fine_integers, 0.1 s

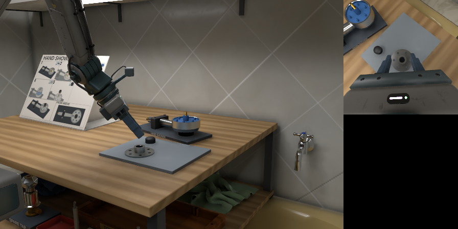R 492 -198 76, 41 -42 -81, -72 -69 0, 53. Base. Camera -238 -764 329, 83 51 -22, 52 -85 -2
49159,-19768,7612,25540,-10924,8350,5287,0,0,0

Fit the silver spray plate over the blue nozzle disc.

49340,-20011,6505,25510,-10869,8268,5287,1,-1,2
